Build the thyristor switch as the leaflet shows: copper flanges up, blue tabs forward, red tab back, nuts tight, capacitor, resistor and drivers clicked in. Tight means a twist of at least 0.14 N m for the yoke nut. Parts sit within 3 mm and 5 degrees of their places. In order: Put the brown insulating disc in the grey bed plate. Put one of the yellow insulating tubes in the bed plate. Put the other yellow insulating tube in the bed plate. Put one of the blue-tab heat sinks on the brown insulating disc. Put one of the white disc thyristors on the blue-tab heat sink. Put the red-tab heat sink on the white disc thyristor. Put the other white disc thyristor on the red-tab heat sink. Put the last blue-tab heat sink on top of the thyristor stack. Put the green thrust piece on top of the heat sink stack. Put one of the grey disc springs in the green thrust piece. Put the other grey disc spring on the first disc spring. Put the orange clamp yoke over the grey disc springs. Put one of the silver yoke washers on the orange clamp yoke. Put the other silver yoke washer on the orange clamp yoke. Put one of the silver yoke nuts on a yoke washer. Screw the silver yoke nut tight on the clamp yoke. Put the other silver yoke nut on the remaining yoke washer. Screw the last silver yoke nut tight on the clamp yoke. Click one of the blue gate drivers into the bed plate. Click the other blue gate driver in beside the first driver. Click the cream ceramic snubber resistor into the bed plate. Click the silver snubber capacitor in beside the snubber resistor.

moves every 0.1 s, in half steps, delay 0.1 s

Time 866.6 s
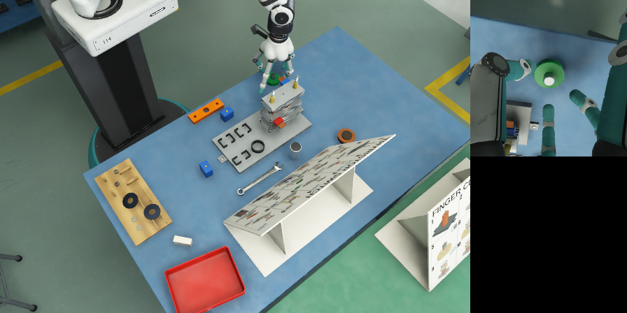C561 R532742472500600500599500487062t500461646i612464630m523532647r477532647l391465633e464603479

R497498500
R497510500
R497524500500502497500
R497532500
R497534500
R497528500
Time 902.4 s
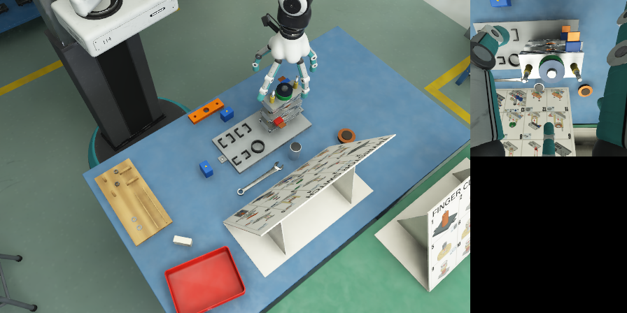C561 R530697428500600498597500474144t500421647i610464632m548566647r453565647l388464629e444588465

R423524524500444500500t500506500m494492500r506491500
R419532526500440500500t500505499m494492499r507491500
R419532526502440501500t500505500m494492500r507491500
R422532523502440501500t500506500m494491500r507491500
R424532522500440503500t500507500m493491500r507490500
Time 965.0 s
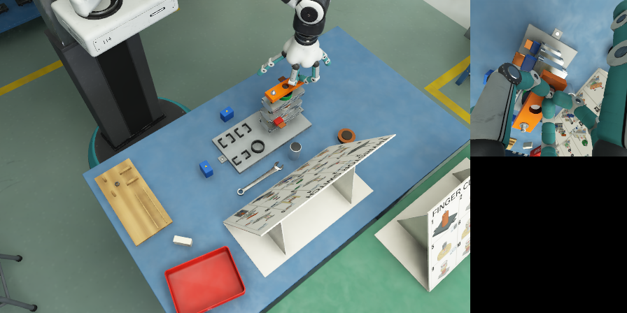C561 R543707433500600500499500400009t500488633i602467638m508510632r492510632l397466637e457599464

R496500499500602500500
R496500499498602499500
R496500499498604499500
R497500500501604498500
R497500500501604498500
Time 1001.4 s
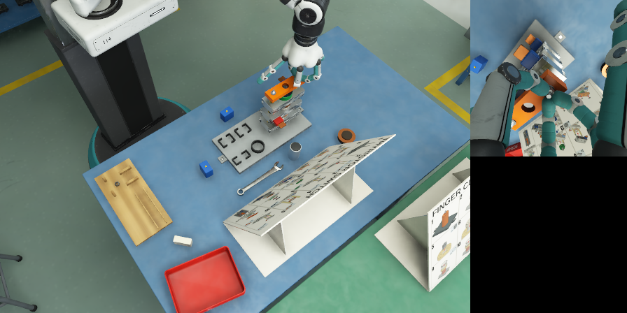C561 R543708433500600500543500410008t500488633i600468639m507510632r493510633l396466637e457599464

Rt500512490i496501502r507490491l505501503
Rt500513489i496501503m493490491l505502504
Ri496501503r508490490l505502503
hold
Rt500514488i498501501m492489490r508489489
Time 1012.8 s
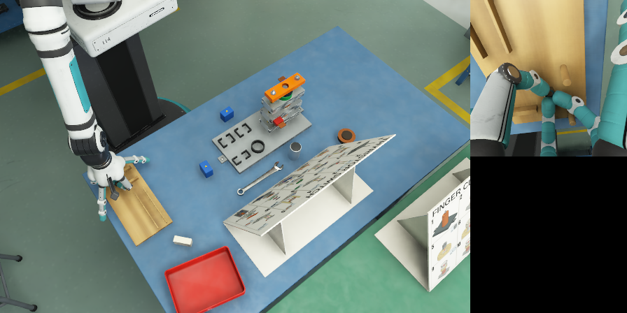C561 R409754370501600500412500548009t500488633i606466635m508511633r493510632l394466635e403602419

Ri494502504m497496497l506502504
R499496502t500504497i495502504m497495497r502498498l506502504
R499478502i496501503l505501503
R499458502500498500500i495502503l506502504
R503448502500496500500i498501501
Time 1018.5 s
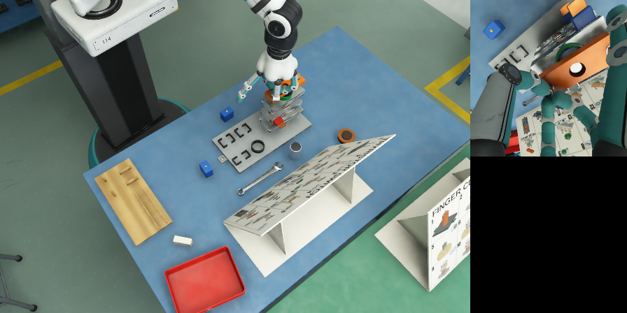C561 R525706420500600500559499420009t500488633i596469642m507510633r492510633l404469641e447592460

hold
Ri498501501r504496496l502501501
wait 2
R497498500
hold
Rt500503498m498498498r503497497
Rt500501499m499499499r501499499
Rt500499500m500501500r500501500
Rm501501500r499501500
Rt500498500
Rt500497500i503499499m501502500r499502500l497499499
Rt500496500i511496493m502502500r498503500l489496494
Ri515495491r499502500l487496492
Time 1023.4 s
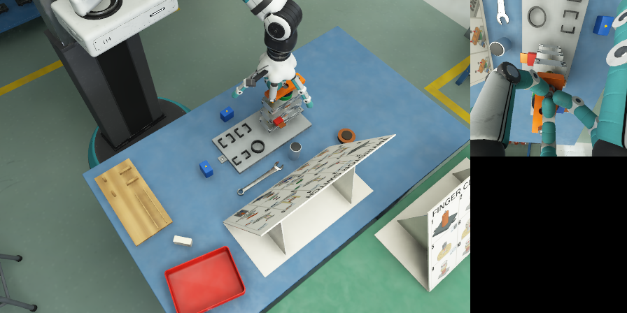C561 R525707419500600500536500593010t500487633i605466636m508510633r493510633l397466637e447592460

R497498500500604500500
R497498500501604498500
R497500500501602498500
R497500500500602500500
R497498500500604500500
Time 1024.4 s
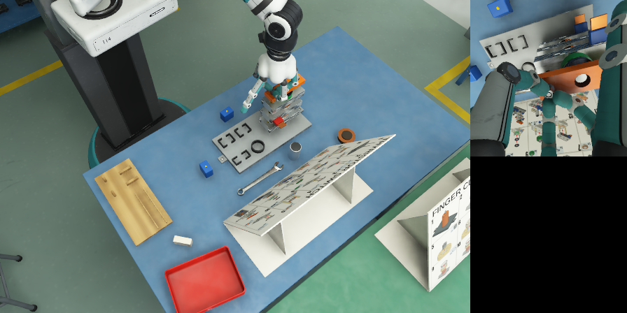C561 R525707419500600500578500438009t500487632i602467638m508510633r493511633l397466637e447592460

R497500500500604500500
R497498500500602500500
R497498500500602500500
R497500500500604500500
R497500500500604500500
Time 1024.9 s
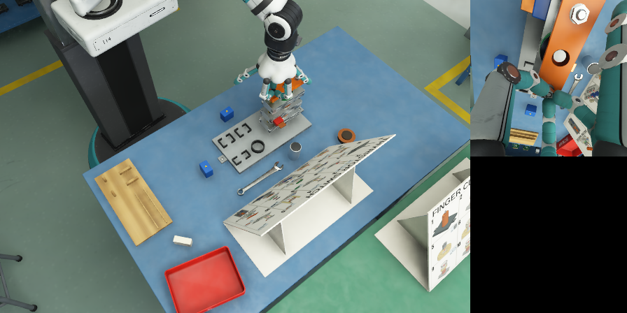C561 R525707419500600500481500402009t500487632i602467638m508510633r493511633l397466637e447592460

R497498500500604500500i505498496m497499499r500498499
R497500500500602500500
R497500500498602499500
R497498500498604499500
R496498502500604500500
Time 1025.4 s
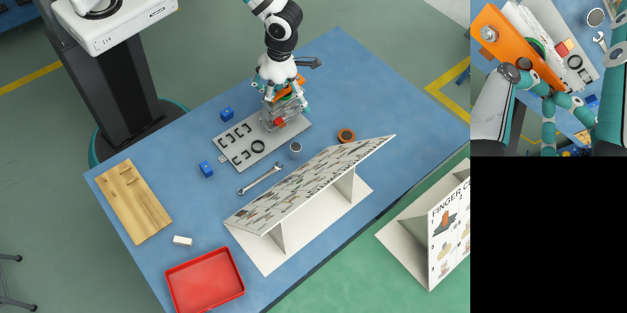C561 R525707419500600500407500462009t500487632i606465635m507510633r492511633l397466637e447592460

R496500502500602500500
R497500500500576500500
R497500500500534500500
Rt500501499m499499499r500499499
Rt500499500m501500500r500501500
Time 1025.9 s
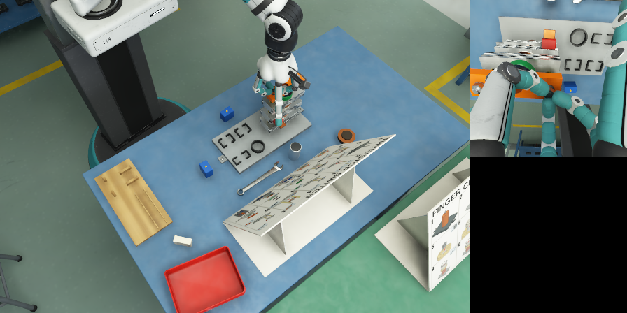C561 R525707419500600500403500526009t500487632i606465635m507510633r492510632l397466637e447592460

hold
Rt500499500m501501500r499501500
Rt500499500m500502500r499501500
Rt500498500m501502500r498502500
Rt500497500m501502500
hold
Rt500499500i502499498l497499498
Ri504499496l494498495
Rl492498494
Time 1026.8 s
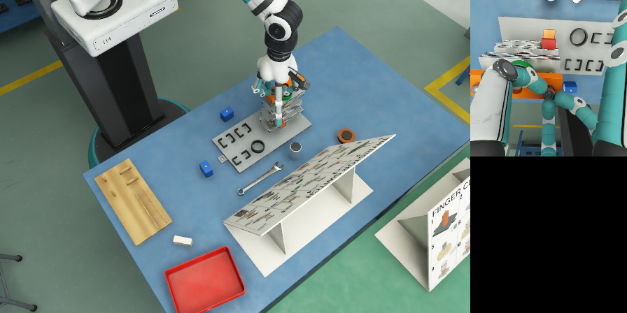C561 R525707420500600500403500525016t500483632i607465635m509513633r490513632l396466636e447592460

Rl493498494
hold
R497496500501472498500
R497496500500430500500l497499497
R496496499500404500500
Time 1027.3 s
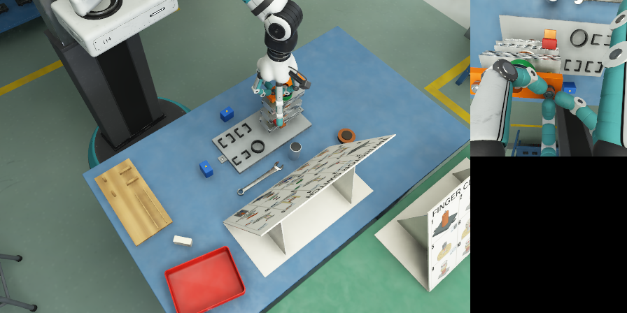C561 R525707420500600500400500509017t500484632i606465635m509513633r490513632l390464632e447592460

R496498502500398500500
R497498500500398500500
R497498500500396500500
R497498500501396498500
R497498500501398498500
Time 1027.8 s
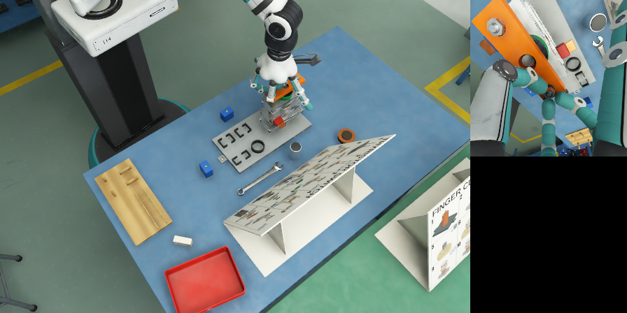C561 R525707420500600500437500422017t500484632i606466635m509513633r490513632l388464630e447592460

R496498499500398500500
R496498499500396500500
R497498500500396500500
R497498500500398500500
R497498500500398500500
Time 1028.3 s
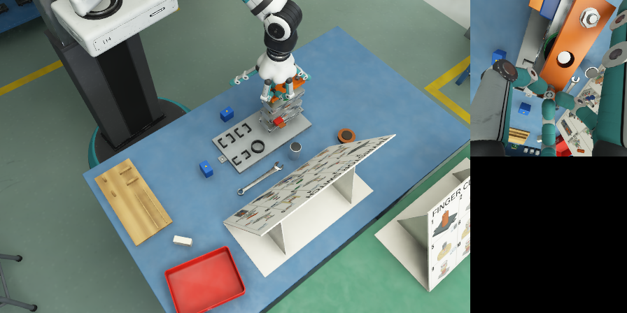C561 R525707420500600500530500405017t500484632i606466635m509513633r490513632l388464630e447592460

R497498500500396500500
R497498500500396500500
R497498500500398500500
R497498500500398500500
R497496500500398500500
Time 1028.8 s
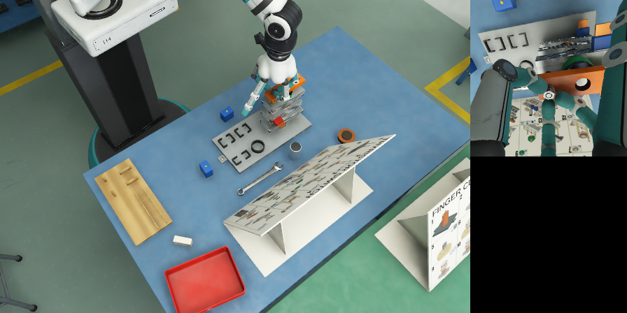C561 R525707420500600500596500473017t500484632i606466635m509513633r490513632l388464630e447592460

R497496500500396500500
R497498500500396500500
R497498500500398500500
R497498500500398500500
R497498500500396500500
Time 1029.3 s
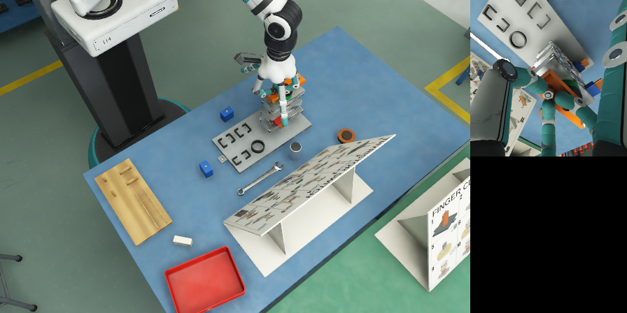C561 R525707420500600500576500565017t500484632i606466635m509513633r490513632l388464630e447592460

R497498500500396500500
R497498500500398500500
R497498500501398498500
R497498500501396498500
R496498499498396499500
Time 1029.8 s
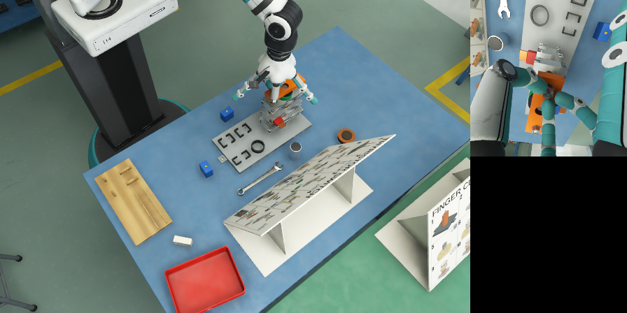C561 R525707420500600500487500599017t500484632i606466635m509513633r490513632l388464630e447592460

R496498499498398499500
R497496500500410500500t500502500i507498494m498497499r501498500l499500499
R497496500500450500500t500504500m497495499r503496500
R497498500500486500500
Rt500504501i503499497m497496500r503496500
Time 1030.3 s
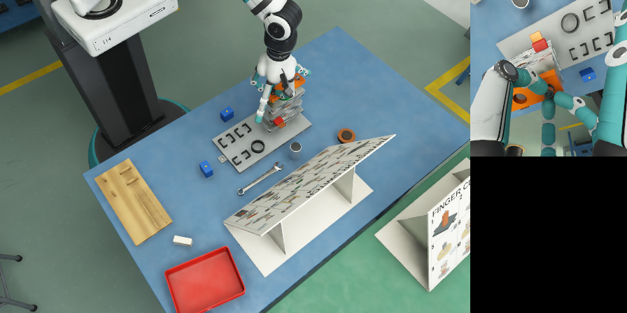C561 R525707420500600500425500566013t500485632i610464632m508511633r491512633l389464631e447592460

Rt500500501m500500499r500500499
Rt500501498i499500501m499498498r501499498l499500499
R497500500500514500500i496501503l501500501
R497500500500552500500t500503498i495501504m498497498r502498499l502500502
R497498500500588500500i496501504m498498499l502500502
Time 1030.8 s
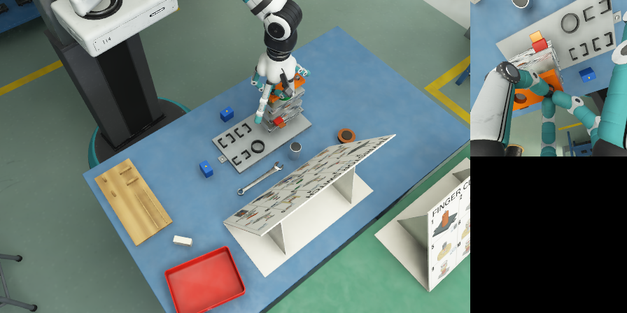C561 R525707420500600500431500573009t500487632i610464631m508510633r493510632l390465632e447592460

R497498500500602500500t500502500i494502505r501498500
R497500500500602500500
R497500500500602500500t500502499i497501502r501498499l501501501
R497500500500604500500i499501501
R496500499500604500500i499501501
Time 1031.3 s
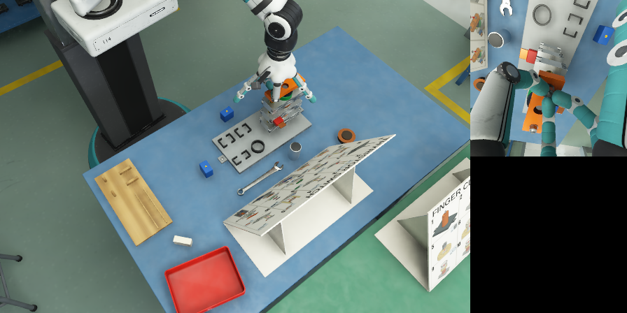C561 R525707420500600500520500598009t500487632i604466637m508510633r493510633l393465635e447592460

R496500499500602500500
R496500499500602500500
R497500500500604500500
R497500500500604500500
R496500499500604500500
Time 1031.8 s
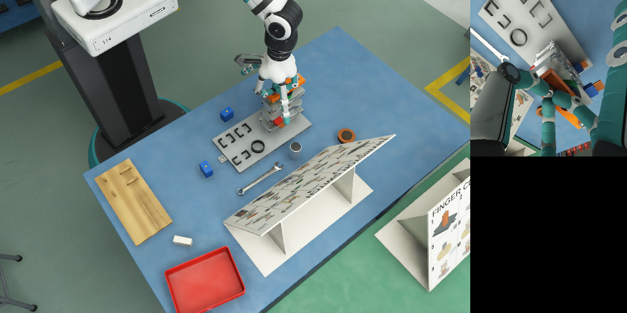C561 R525707420500600500593500536009t500487632i603467638m508510633r493510633l394466635e447592460

R494500501500602500500
R494500501501602498500
R494500501501604498500
R494500501500604500500
R496500502500602500500
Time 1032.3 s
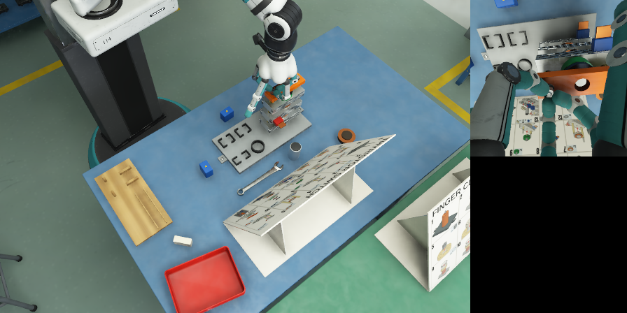C561 R525707419500600500581500442009t500488632i603467638m508510633r493510633l394466635e447592460

R496500502500602500500
R496500502500604500500
R496502502500604500500
R496502502500602500500
R496500502501602498500m496498498
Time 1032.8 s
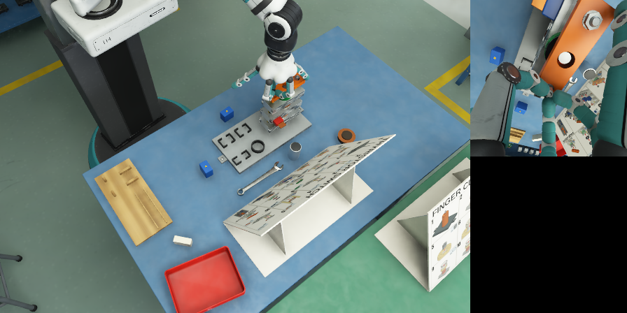C561 R525707419500600500496500400009t500488632i603467638m508510633r493510633l394466635e447592460

R496500502501604498500
R496500502500604500500
R496500502500602500500
R496500502500602500500
R496500502500604500500
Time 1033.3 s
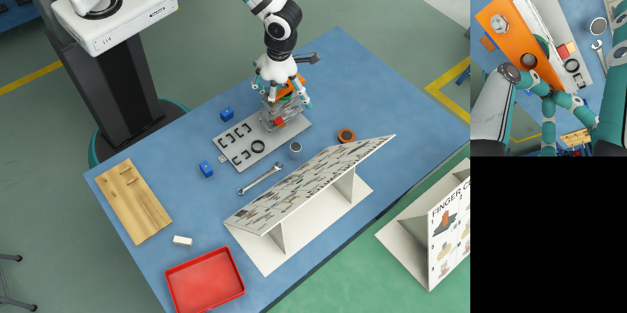C561 R525707419500600500415500448009t500487632i603467638m508510633r493510633l394466635e447592460

R497502500500604500500
R497502500500600500500
R496500502500568500500
R497500500500526500500t500501499m497498498r501499499
Rt500501500m499499500r501500500
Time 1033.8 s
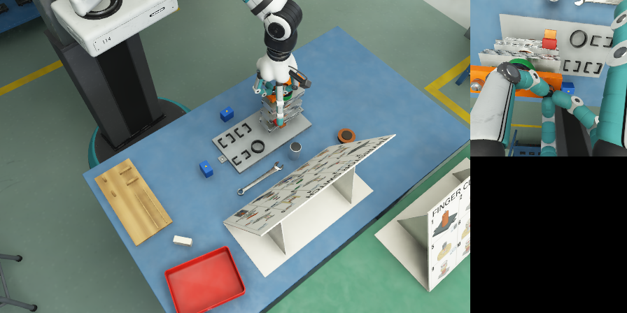C561 R525707419500600500403500523009t500487632i603467638m507510633r493510633l394466635e447592460

Rt500499500m501500500r500501500l499500500
Rm501501500
Rr499501500
R497500500t500498500m501502500r499501500l500499500
Rt500497500m501503500r498503500
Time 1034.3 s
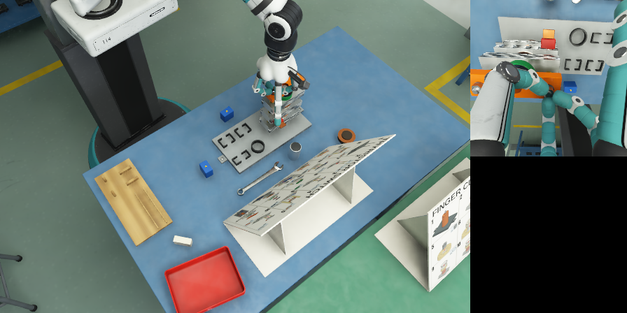C561 R525707419500600500403500525010t500486632i603467638m508511633r492510633l394466635e447592460

Rt500497500m502503500
R497498500t500499500i502499499l499500500
Ri506498495m501501500l496499497
Ri507497494l495499496
Ri507498494
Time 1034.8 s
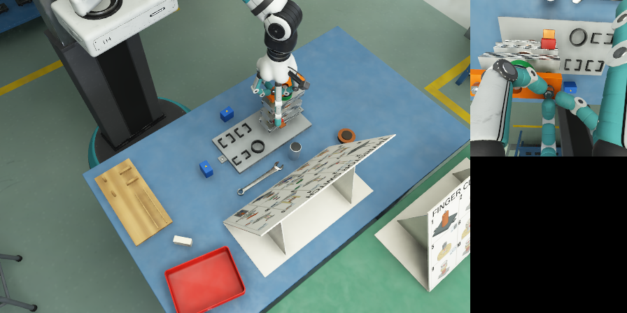C561 R525707420500600500403500525017t500484632i606466635m510514633r490513633l392465634e447592460

Ri505498496l496499496
R497498500501498498500i503499497
R497498500501466498500
R497498500500424500500i501499498l496499496
R497498500500402500500i502499498l496499496
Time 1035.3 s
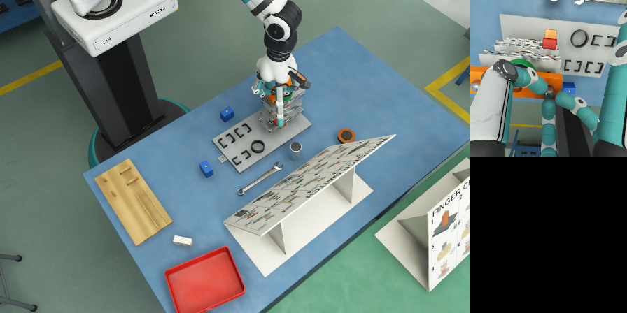C561 R525707420500600500401500514017t500484632i610464631m510514633r490513633l390465632e447592460

R497498500500396500500
R497498500500396500500l496498496
R497498500500396500500i504499497
R497498500500396500500
R497496500501398498500i502500498l498499498
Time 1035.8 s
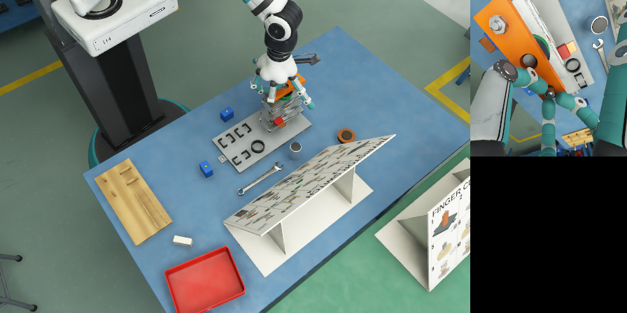C561 R525707420500600500440500420017t500484632i612464630m510514633r490513633l388464630e447592460

R497496500501398498500
R496498499500398500500
R496498499500396500500
R497498500500396500500
R497498500498398499500
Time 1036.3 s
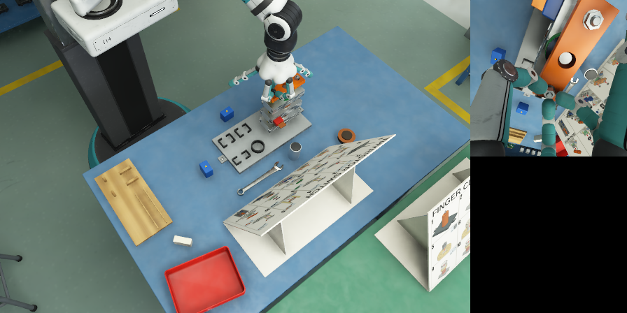C561 R525707420500600500534500406017t500484632i613464629m510514633r490513633l387463629e447592460

R497498500500398500500l501500500
R497498500500396500500
R497498500500396500500
R497498500500398500500
R497498500500398500500l499500500
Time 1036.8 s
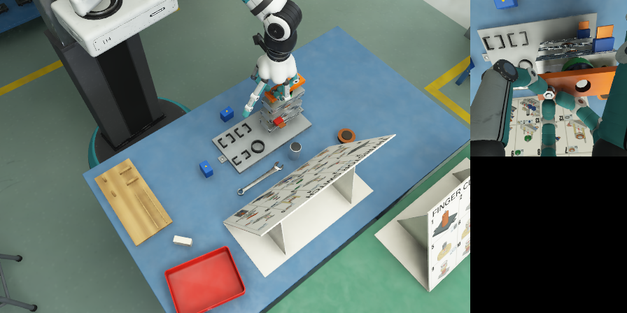C561 R525707420500600500597500477017t500484632i613464629m510514633r490513633l388463629e447592460

R497498500500398500500l500501501
R497498500500396500500l500501501
R497498500500396500500
R497498500500398500500
R497498500500398500500
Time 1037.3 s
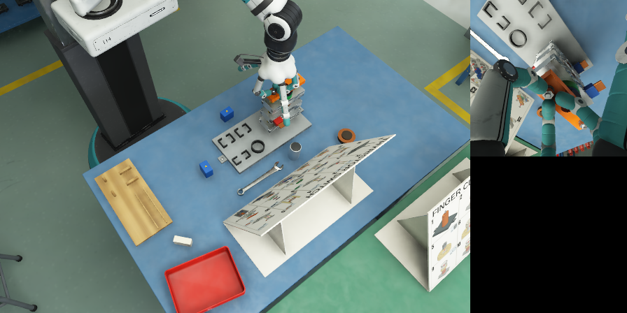C561 R525707420500600500573500569017t500484632i613464629m510514633r490513633l387464629e447592460

R497498500500396500500
R497498500500396500500
R497496500500398500500
R497496500501398498500
R497498500500398497500
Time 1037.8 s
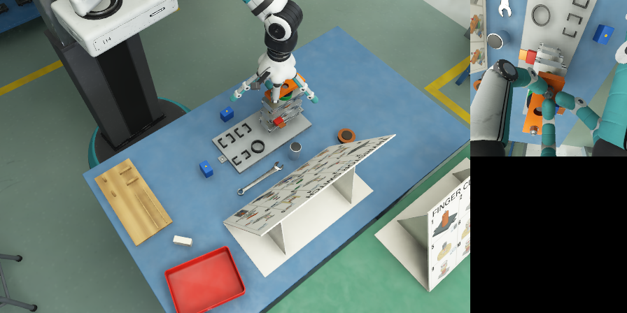C561 R525707420499600500493500600017t500484632i613464629m510514633r490513633l387464629e447592460

R496498499498398499500
R497498500500416500500
R497498500500458500500
R497498500500490500500
hold
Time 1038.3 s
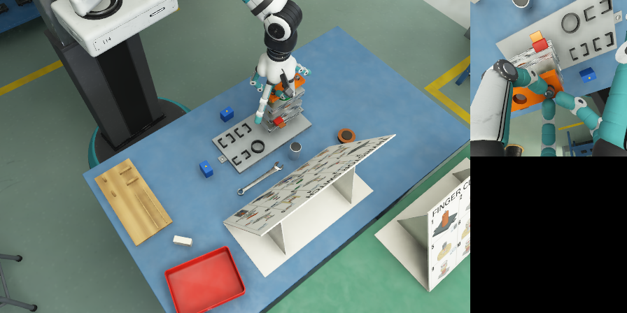C561 R525707420500600500425500566017t500484632i613464629m510514633r490513633l387464629e447592460

Rt500503501m498497500r502497500
Rt500505501m497496500r503496500
Rt500505500m497496500r503496500
R496498499t500500499m497495500r503496500
Rt500502499m499499499r501499499
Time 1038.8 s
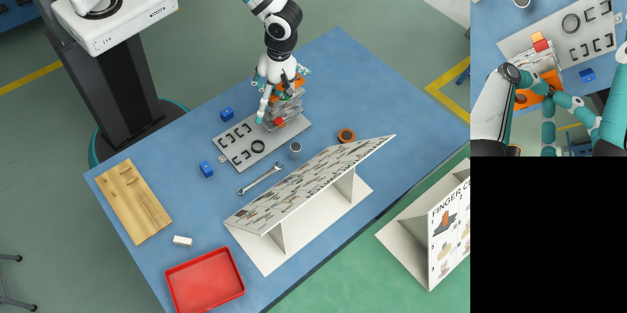C561 R525707420500600500425500566010t500486633i613464629m507510634r493510634l387464629e447592460

Rt500503498i497501503m499498498r501498498l502500501
R497500500500520500500i494501505r501499498l503501503
R497500500500560500500m499499498l504501503
R497498500500592500500i494501505l506502505
R497498500500602500500i495502504l504501504
R497500500500602500500l505501504
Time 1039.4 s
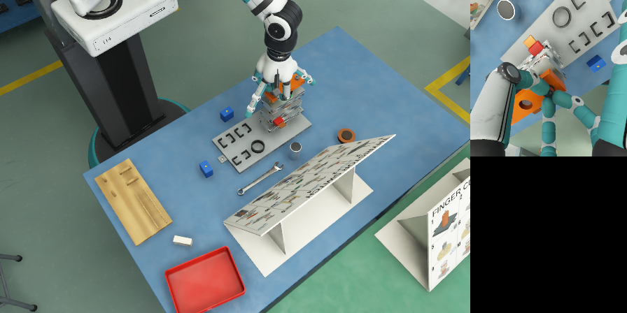C561 R525707420500600500466500594009t500487633i607465634m508510632r493510633l393465634e447592460

R497500500500604500500
R497500500500604500500i498501501l502501501
R497500500500602500500
R497500500500602500500l501501501
R497500500500604500500
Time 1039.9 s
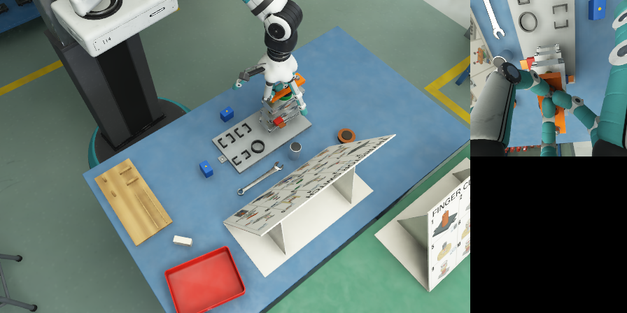C561 R525707420500600500560500580009t500487633i602467637m508510632r493510633l397467637e447592460

R497498500500604500500
R496498502500602500500
R497500500500602500500
R496500499500604500500
R496500499500604500500
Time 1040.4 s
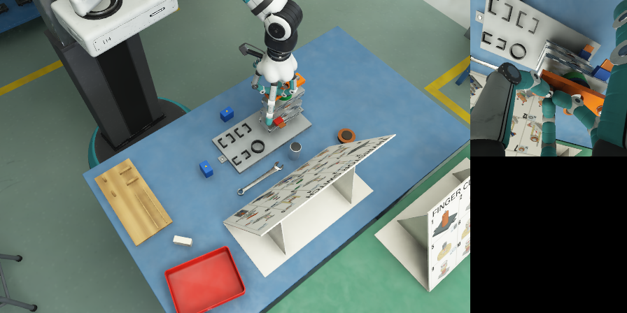C561 R525707420500600500600500504009t500488633i602467637m508510632r493511633l397467638e447592460

R497500500500604500500m498500500r501497498l499499499
R497500500500602500500
R496500502500602500500
R496500502498604499500
R496500499498604499500l501500500
